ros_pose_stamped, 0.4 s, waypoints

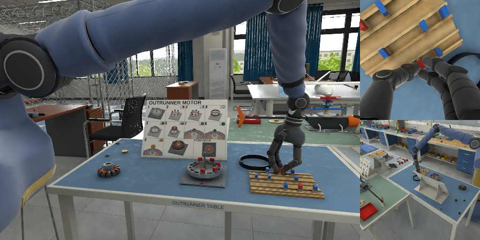R 400 -934 31, 2 16 -99, 72 68 12, 0, tips 0 -10 176, 15 13 179, -15 6 176. Base. Camera -493 -601 441, 97 6 -23, 6 -100 -4
pose: {position: {x: 0.4000, y: -0.9344, z: 0.0309}, orientation: {x: -0.392, y: -0.917, z: -0.077, w: 0.021}}
gripper: {position: 0.0000}
thumb: {thumb_x: 0.0000, thumb_y: -0.0103, thumb_z: 0.1760}
index: {index_x: 0.0152, index_y: 0.0129, index_z: 0.1788}
middle: {middle_x: -0.0152, middle_y: 0.0058, middle_z: 0.1757}
base: {forward: 0.0000, left: 0.0000, turn_left: 0.000}

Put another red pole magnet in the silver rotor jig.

pose: {position: {x: 0.3989, y: -0.9145, z: 0.0909}, orientation: {x: -0.392, y: -0.917, z: -0.077, w: 0.021}}
thumb: {thumb_x: 0.0000, thumb_y: -0.0029, thumb_z: 0.1728}
index: {index_x: 0.0152, index_y: 0.0017, index_z: 0.1750}
middle: {middle_x: -0.0152, middle_y: 0.0041, middle_z: 0.1748}
base: {forward: 0.0001, left: 0.0004, turn_left: 0.000}
